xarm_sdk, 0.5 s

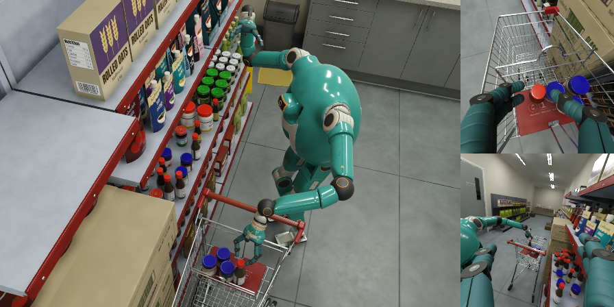R 299 -242 1330, 31 95 -7, 94 -29 20, 126, tips 0 -75 146, 12 74 147, -12 74 147. L 526 608 893, 45 36 -82, 62 -79 0, 40, tips 0 29 145, 12 -28 146, -12 -28 146. Base. Camera 832 1385 2412, -19 -65 -74, -97 25 3
right.set_servo_cartesian([299.2, -242.2, 1329.6, 108.5, -77.8, 143.8])
right.set_gripper_position(850)
right.move_thumb(0.0, -74.9, 145.6)
right.move_index(11.5, 73.6, 146.7)
right.move_middle(-11.5, 73.6, 146.7)
left.set_servo_cartesian([526.4, 607.6, 892.8, -180.0, -35.1, 38.2])
left.set_gripper_position(272)
left.move_thumb(0.0, 29.4, 145.0)
left.move_index(11.5, -27.9, 146.3)
left.move_middle(-11.5, -28.2, 146.4)
base.move(0.0, 0.0, 0.0)

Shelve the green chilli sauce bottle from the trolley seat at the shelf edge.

right.set_servo_cartesian([299.6, -242.0, 1329.7, 108.6, -77.9, 143.8])
left.set_servo_cartesian([533.0, 611.4, 853.8, -179.9, -33.4, 38.2])
left.set_gripper_position(274)
left.move_thumb(0.0, 29.3, 145.4)
left.move_index(11.5, -28.0, 146.2)
left.move_middle(-11.5, -27.7, 146.8)
base.move(-0.1, 0.1, 0.0)
